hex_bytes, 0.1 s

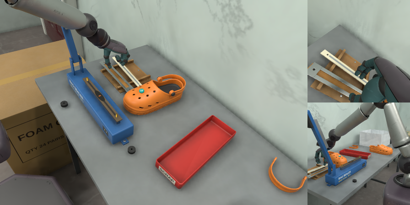R -106 582 814, 1 100 1, 82 -2 58, 42, tips 15 18 124, 24 75 126, 6 75 125, -10 40 66, -22 39 59. Camera 1468, 7 70 71, 100 -9 0

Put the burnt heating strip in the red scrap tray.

7527607A08008008008ED800800800800800800800800800800800800800800800
